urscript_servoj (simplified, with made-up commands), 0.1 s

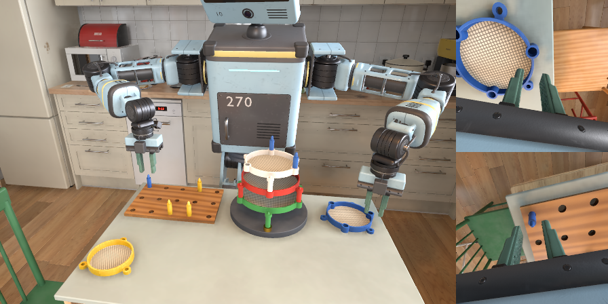R joints 91 80 -94 135 -104 80 -125, 306 -340 191, 1 0 -100, -1 100 0, 30. L joints 97 70 -101 112 81 -74 24, 401 374 161, 0 0 -100, 34 94 0, 26. Torso joints 489. Base. Camera 1178 65 673, -90 -13 -41, -14 99 0
right: servoj([1.5907, 1.3981, -1.6322, 2.3535, -1.8074, 1.3897, -2.1772])
right: rq_move(184)
left: servoj([1.6956, 1.2218, -1.7692, 1.9532, 1.4060, -1.2973, 0.4119])
left: rq_move(195)
set_torso([0.489])
set_base([0.000, 0.000, 0.0000])

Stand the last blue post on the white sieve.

right: servoj([1.5679, 1.3807, -1.6450, 2.3388, -1.8386, 1.3762, -2.1680])
set_base([0.000, 0.000, 0.0001])
